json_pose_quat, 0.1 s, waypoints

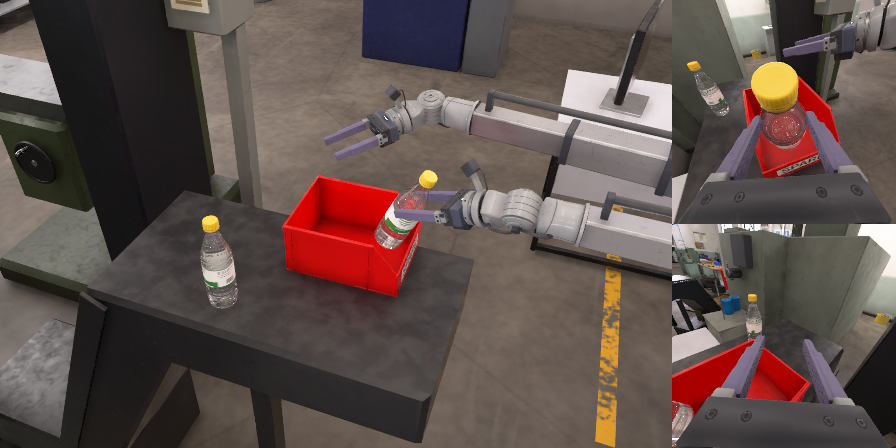R 728 -781 240, 97 -4 -23, -4 -100 0, 56. L 654 -568 207, 45 -81 -37, -88 -48 0, 64. Camera 1179 262 936, -31 -72 -63, -92 40 0
{"right": {"position": [0.728, -0.781, 0.240], "rotation": [0.015, 0.783, -0.017, 0.621], "gripper": 0.056}, "left": {"position": [0.654, -0.568, 0.207], "rotation": [0.285, 0.713, -0.422, 0.483], "gripper": 0.064}}

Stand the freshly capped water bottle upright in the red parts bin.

{"right": {"position": [0.745, -0.814, 0.243], "rotation": [0.064, 0.776, -0.079, 0.622]}, "left": {"position": [0.668, -0.607, 0.163], "rotation": [0.245, 0.751, -0.464, 0.400], "gripper": 0.054}}
